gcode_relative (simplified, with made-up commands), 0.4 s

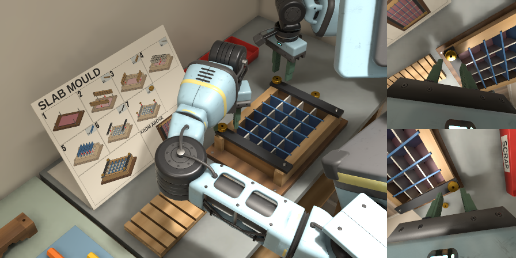R 585 -180 114, 0 -1 -100, 99 -10 0, 42. L 539 87 113, 1 -1 -100, -56 -83 0, 42. Base. Camera -92 717 971, 55 -46 -70, -66 -75 -2

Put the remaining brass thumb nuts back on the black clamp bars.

T1 G91 G1 X-13.5 Y-20.4 Z-0.5 A0.0 B-0.2 C31.3 S41.8
T2 G91 G1 X-34.7 Y9.7 Z-0.2 A0.0 B0.4 C26.5 S41.7
